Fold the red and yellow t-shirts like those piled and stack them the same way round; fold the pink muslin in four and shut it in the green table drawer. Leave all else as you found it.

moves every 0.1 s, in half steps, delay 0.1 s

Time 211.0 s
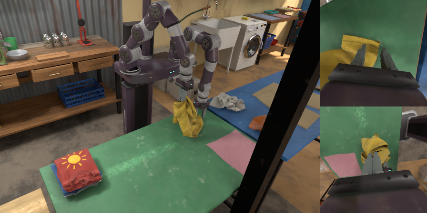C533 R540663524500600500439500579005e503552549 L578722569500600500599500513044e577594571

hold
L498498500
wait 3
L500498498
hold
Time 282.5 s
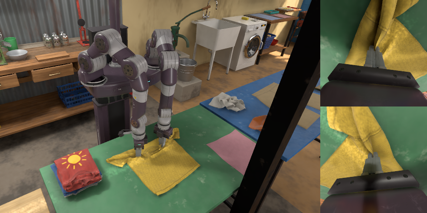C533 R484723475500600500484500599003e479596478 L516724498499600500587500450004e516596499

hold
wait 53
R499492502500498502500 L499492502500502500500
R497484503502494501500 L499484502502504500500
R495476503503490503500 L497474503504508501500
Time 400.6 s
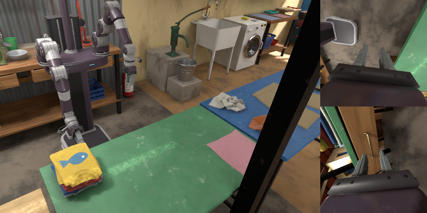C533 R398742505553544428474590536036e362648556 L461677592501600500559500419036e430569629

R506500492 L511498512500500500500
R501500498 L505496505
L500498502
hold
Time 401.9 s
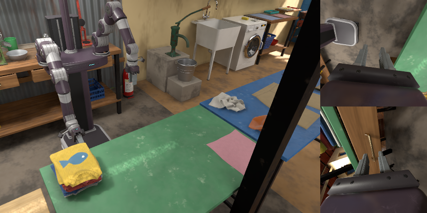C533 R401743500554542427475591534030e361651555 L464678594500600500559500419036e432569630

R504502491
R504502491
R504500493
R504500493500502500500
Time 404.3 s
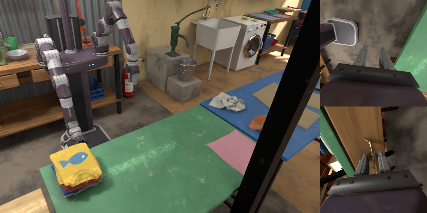C533 R408748488553542427475591534030e361662556 L464678594500600500559500419036e432569630

hold
hold
R498498500500500500470
hold
hold
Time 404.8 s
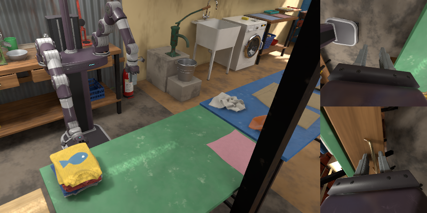C533 R408748488553542427475591534030e361662556 L464678594500600500559500419036e432569630

R500494500500500498500
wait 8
R499496502
R497496505
R494496510
R491496513
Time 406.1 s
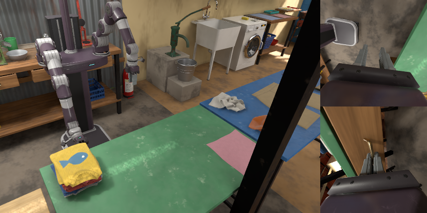C533 R408749488553542427474591534009e361662556 L464678594500600501559500419036e432569630

R491496513
R493496512
R493496512
R493496512
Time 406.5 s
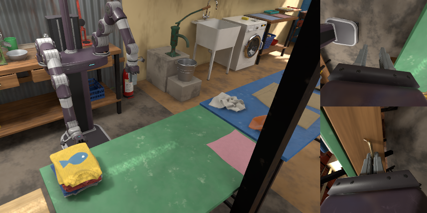C533 R407749491553542427474591534009e361661556 L464678594500600500559500419036e432569631

R493496512500500500500
R493496512
R493496512
R492496510
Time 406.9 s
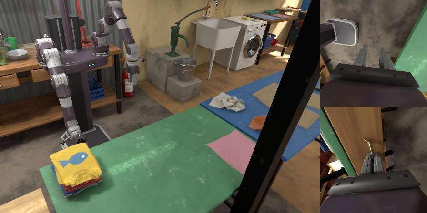C533 R405749493553542427474591534009e360660556 L464678594500600501559500419036e432569630

R494496510
R493496512
R493496512
R493496512
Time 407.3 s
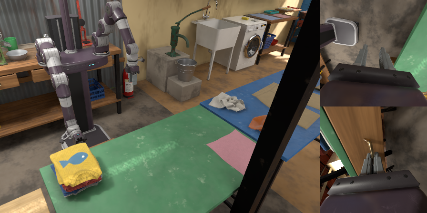C533 R404749495553542427474591533009e360659556 L464678594500600501559500419036e432569630

R493496512
R493496512
R493496512
R493496512
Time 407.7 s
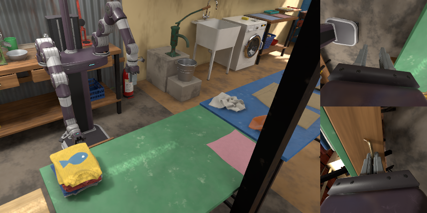C533 R402749497553542427474591533009e360658556 L464678594500600501559500419036e432569630

R495496512
R494496510
R493496512
R493496512
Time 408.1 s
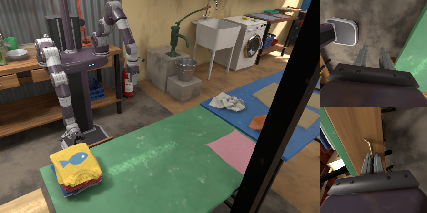C533 R401749498553542427474591534009e360658556 L464678594500600501559500419036e432569630

R493496512
R495496512
R495496512
R493496512
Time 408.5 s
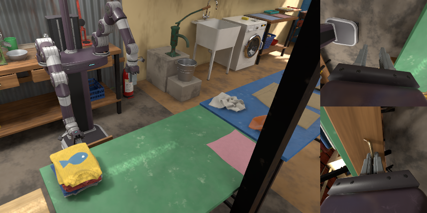C533 R399749501553542427474591534009e360657557 L464678594500600501559500419036e432569630

R493496512
R493496512
R495496512
R495496512
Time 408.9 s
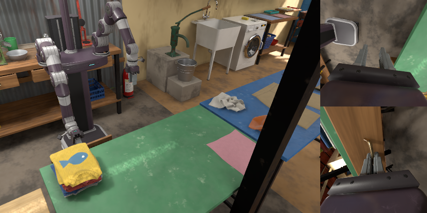C533 R398749503553542427474591534009e360657557 L464678594500600501559500419036e432569630

R493496512
R493496514
R495496512
R495496512
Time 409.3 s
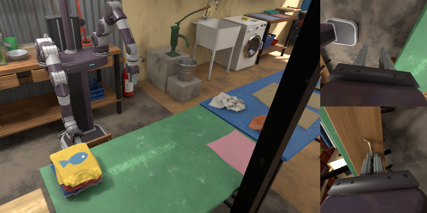C533 R396749505553542427474591534009e359656557 L464678594500600501559500419036e432569630

R493496512
R493496514
R495496512
R495496512
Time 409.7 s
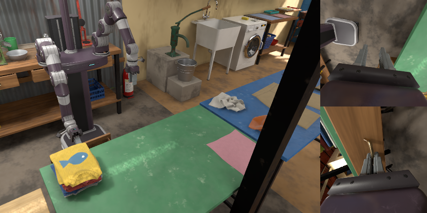C533 R395749507553542427474591534009e359656557 L464678594500600501559500419036e432569630

R495496514
R493496514
R495496512
R495496512
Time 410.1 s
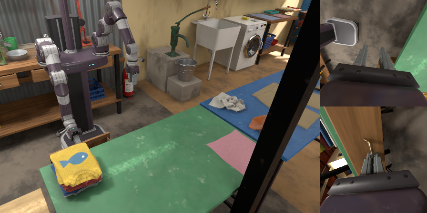C533 R393749509553542427474591534009e359656557 L464678594500600501559500419036e432569630

R495496514
R495496514
R495496514
R495496514
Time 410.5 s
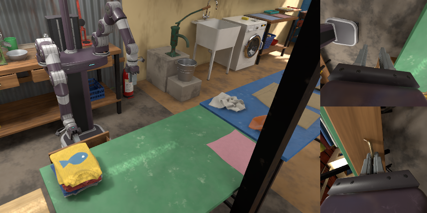C533 R392749511553542427474591534009e359656557 L464678594500600501559500419036e432569630

R495496514
R495496514
R495496514
R495496514
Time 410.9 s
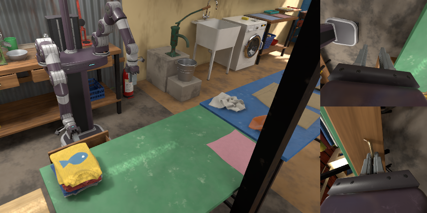C533 R390749513553542426474591534009e358656558 L464678594500600501559500419036e432569630

R495496514
R495496514
R495496514
R495496514
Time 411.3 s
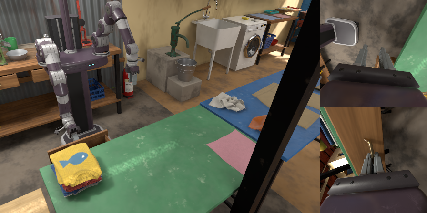C533 R389749515553542426474591534009e358656558 L464678594500600501559500419036e432569630

R495496514
R495496514
R495496514
R495496514
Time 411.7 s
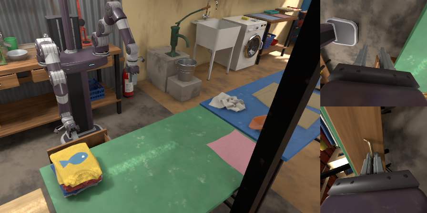C533 R387748517553542426474591534009e358656558 L464678594500600501559500419036e432569630

R495496514
R495496514
R495498514
R495498514
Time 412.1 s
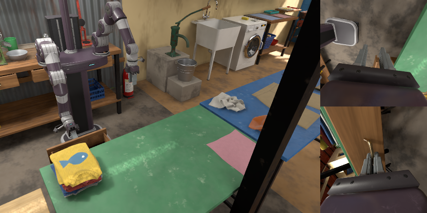C533 R386748519553542426474591534009e357656559 L464678594500600501559500419036e432569630

R495498514
R495498514
R495498515
R494498516
